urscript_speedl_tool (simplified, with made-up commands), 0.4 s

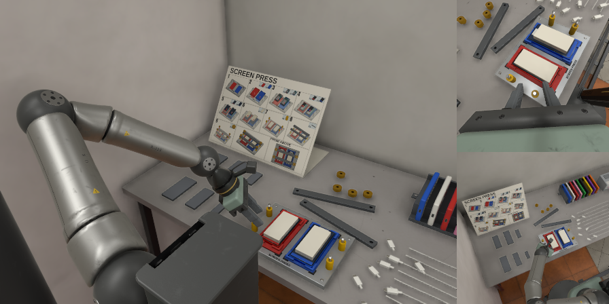R 42 692 739, 58 82 -2, -4 0 -100, 40. Camera 757, -3 55 84, 100 5 0

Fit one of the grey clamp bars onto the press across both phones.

speedl(in_tool([0.180, -0.047, 0.124, -0.39, -0.65, 0.77]), a=5)
rq_move(162)
